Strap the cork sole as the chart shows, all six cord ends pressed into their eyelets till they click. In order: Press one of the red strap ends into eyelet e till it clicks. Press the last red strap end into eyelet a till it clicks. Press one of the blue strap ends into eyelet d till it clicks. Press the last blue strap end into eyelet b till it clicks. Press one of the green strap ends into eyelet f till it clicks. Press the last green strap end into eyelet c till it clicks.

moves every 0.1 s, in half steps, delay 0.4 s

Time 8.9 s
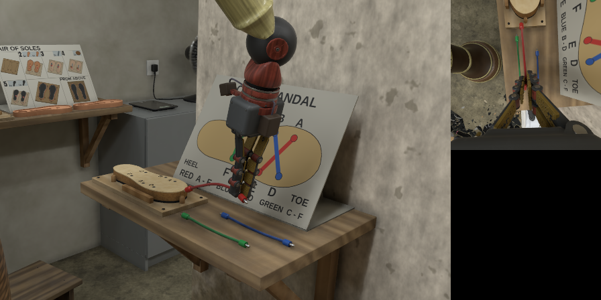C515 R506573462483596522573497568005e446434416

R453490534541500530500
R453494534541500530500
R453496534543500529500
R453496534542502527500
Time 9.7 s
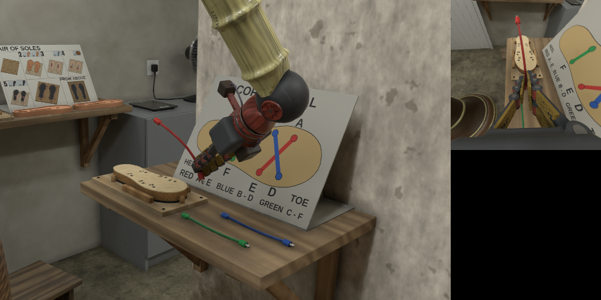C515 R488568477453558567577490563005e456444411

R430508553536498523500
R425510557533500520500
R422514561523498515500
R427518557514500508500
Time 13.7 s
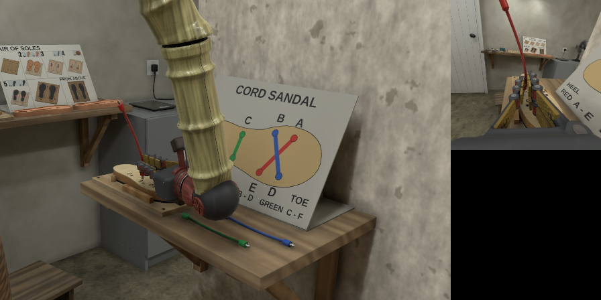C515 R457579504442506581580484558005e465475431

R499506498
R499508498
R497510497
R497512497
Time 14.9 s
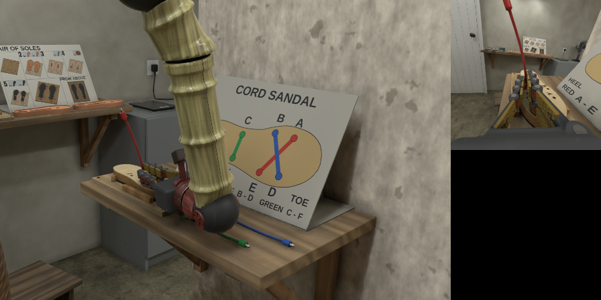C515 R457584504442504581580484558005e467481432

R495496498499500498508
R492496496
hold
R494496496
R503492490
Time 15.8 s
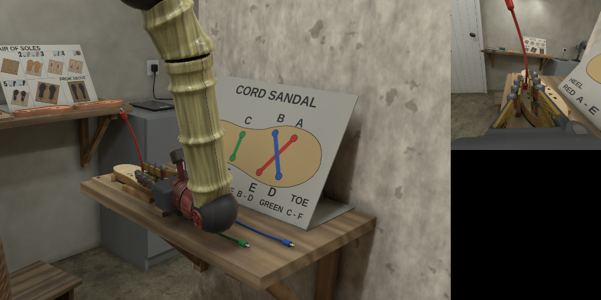C515 R456584504442504581580484558014e466481432

R498460477549504437500
R492468484555504429500
R491474488556506426500
R492478490555506422500
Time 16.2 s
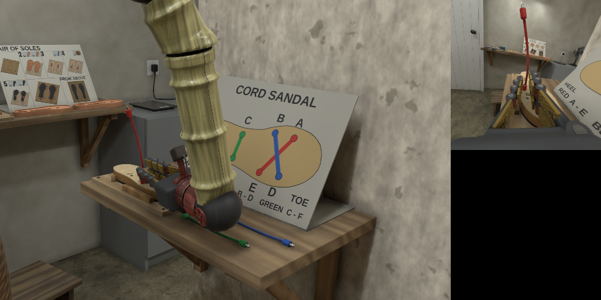C515 R458579500443503582578473556014e467477428

R492480490555508422500
R493482492555508422500
R493484494552508421500
R499486496551510419500
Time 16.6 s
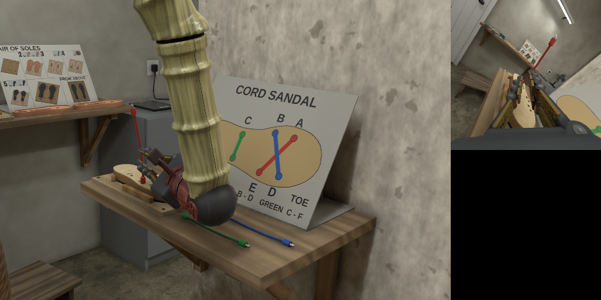C515 R458573496447500585555424535014e463473424

R500484496551512419526
R499484496549512420500
R501482497547514419500
R503480497545514420500
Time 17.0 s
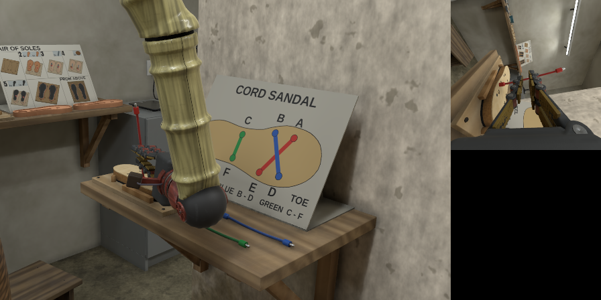C515 R457570495451497587505400499014e460472421

R503480497544516418500
R505474496542516418500
R504470494541516421500
R502462495535514427500
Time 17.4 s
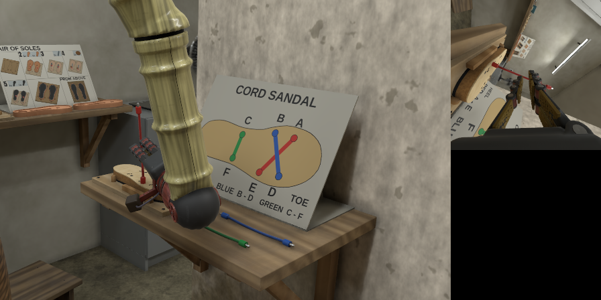C515 R457567494456493590451419470015e456472419

R499458498529512438500
R492454507519508459500
R487458516511504479500
R486470520504502492500
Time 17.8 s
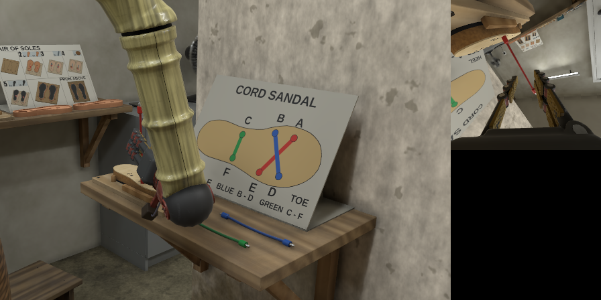C515 R458563494461490592414469460040e451471416

R491482516
hold
R498494501
R499496498
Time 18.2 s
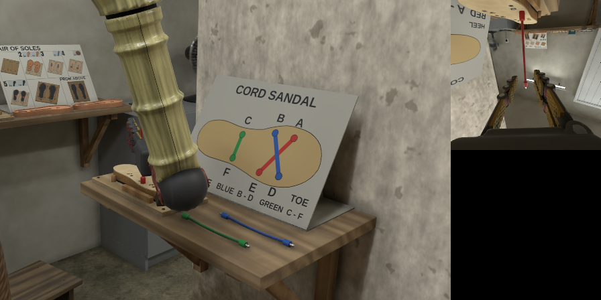C515 R457555495464489593407504464040e445466415

hold
hold
R496496506500500500481
R494494513
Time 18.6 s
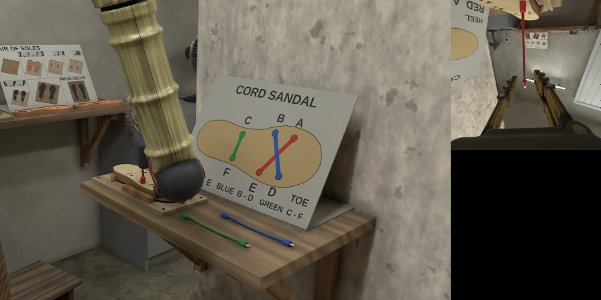C515 R457553497464489593407504464040e443464416

R494494517
R494494517
R494496513
R495496510
R498496505
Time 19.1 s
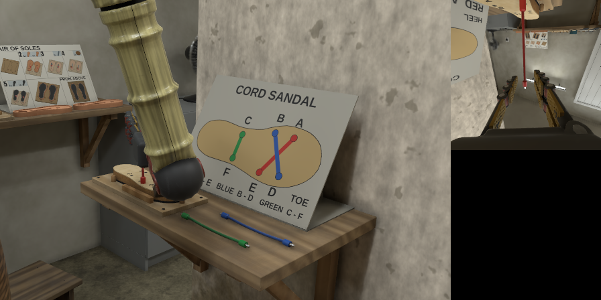C515 R456553499464489593407504464040e443464417

R499496503500500500479
R498496501
hold
hold
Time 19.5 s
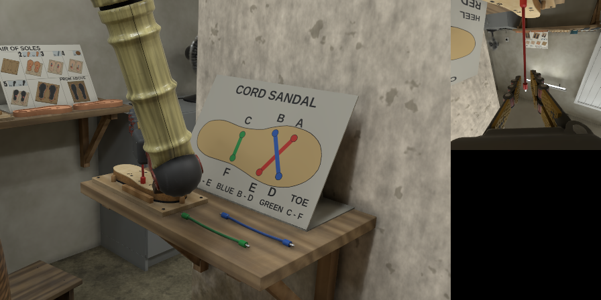C515 R455552502464489593407504464021e442464418

hold
hold
hold
R502498499498500505500
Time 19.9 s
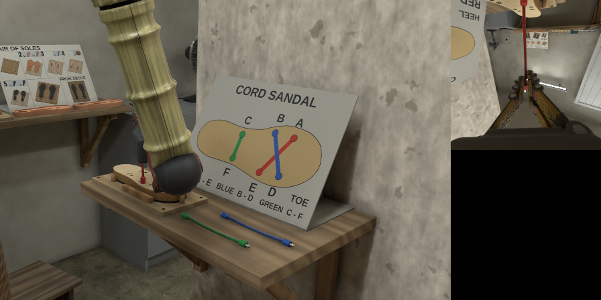C515 R455552503464489593407504464005e442464419

R507498502494498513500
R517500505488496526500
R524502508482496538500
R530504512476496551500
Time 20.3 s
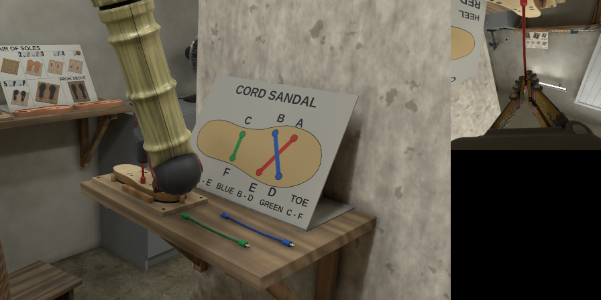C515 R455552503464489593407504464005e442464419

R535508515471494562500
R538510516467494567500
R537514514466494570500
R535518513466496570500
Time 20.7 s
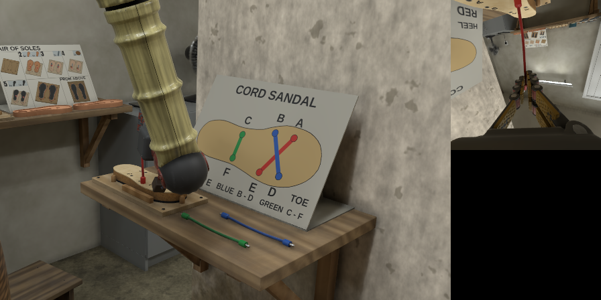C515 R458553504464490593408486463005e444464420

R530522512466496570500
R528524513466498570500
R526526512464498571500
R522528509464498571500
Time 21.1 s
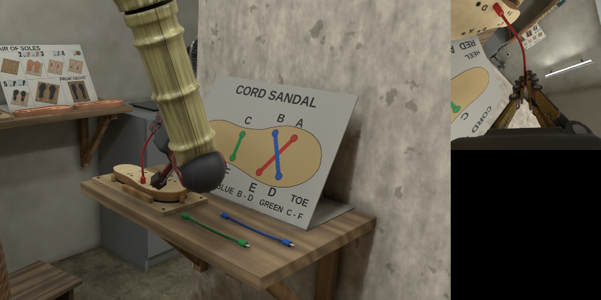C515 R466555507464493593427440467005e450465422

R519528506466500570500
R514530503466502570500
R511530502466502570500
R507530502467500572500
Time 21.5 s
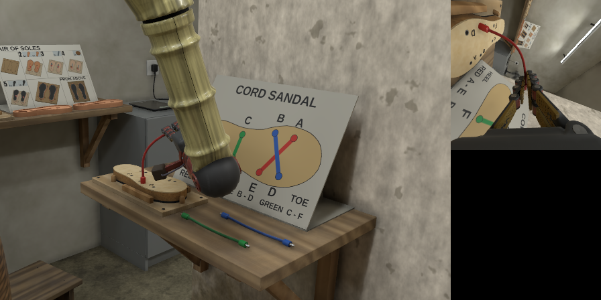C515 R472561510464497593467407484005e456468425

R502530499467502572500
R497530497465504573500
R494528496464504571500
R492522495466504570500
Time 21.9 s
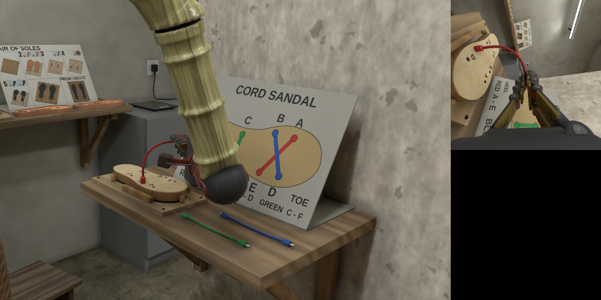C515 R476567511464501593516401507005e460471427

R488520491469504567500
R486516490471504562500
R486512490475504554500
R486508492480504544500
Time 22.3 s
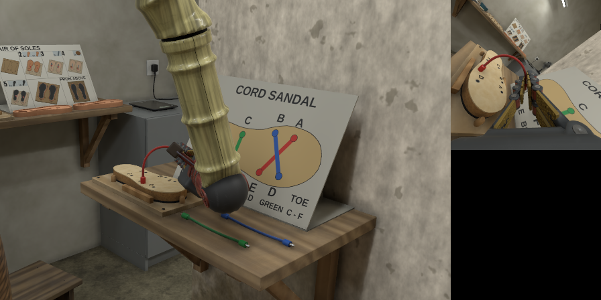C515 R476574511465505594561425527004e463474428

R487504494485504533500
R492502495489502521500
R494498496494500513500
R497498497
